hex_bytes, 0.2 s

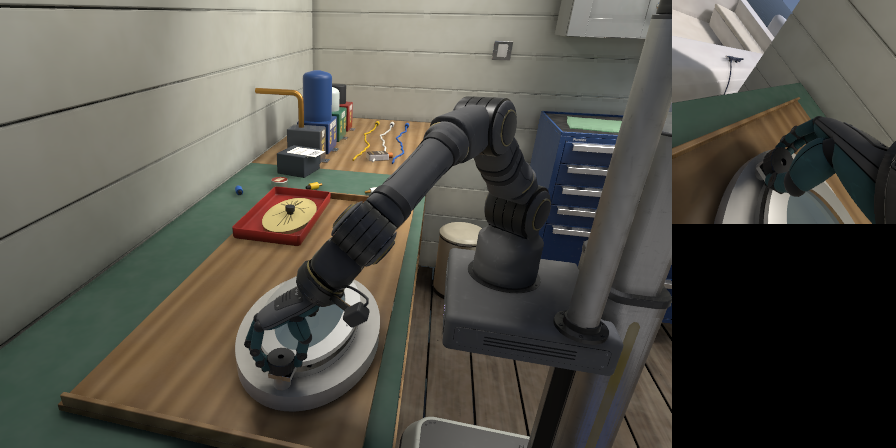R -69 430 475, 0 100 -1, -100 0 0, 30, tips 10 17 104, 19 59 105, 4 61 106. Base. Camera 516, 1 42 91, 100 -1 0

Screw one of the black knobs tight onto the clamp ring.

7F78027FA8087F4724CA779970284A81389A8317FD878825800800800
